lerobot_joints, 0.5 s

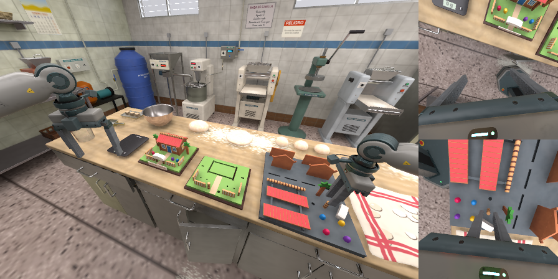R joints 101 89 -105 120 -92 86 -32, 415 -521 82, 0 0 -100, 89 -45 0, 28. L joints 105 57 -87 102 -79 103 -134, 575 364 252, 0 0 -100, 0 -100 0, 128. Torso joints 750. Base. Camera 142 -9 593, 81 -7 -58, -9 -100 0
{"right_j1.pos": 100.6, "right_j2.pos": 89.2, "right_j3.pos": -104.6, "right_j4.pos": 120.5, "right_j5.pos": -91.8, "right_j6.pos": 86.4, "right_j7.pos": -31.8, "right_grip.pos": 22, "left_j1.pos": 104.6, "left_j2.pos": 56.8, "left_j3.pos": -87.5, "left_j4.pos": 101.9, "left_j5.pos": -79.0, "left_j6.pos": 102.7, "left_j7.pos": -133.5, "left_grip.pos": 100, "t1.pos": 750.4, "forward.pos": 0.0, "left.pos": 0.0, "turn_left.pos": 0.0}

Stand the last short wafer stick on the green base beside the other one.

{"right_j1.pos": 98.5, "right_j2.pos": 89.0, "right_j3.pos": -105.9, "right_j4.pos": 120.0, "right_j5.pos": -93.5, "right_j6.pos": 83.4, "right_j7.pos": -31.9, "right_grip.pos": 22, "left_j1.pos": 104.6, "left_j2.pos": 56.8, "left_j3.pos": -87.5, "left_j4.pos": 101.9, "left_j5.pos": -79.0, "left_j6.pos": 102.7, "left_j7.pos": -133.5, "left_grip.pos": 100, "t1.pos": 750.4, "forward.pos": -0.1, "left.pos": 0.0, "turn_left.pos": 0.0}
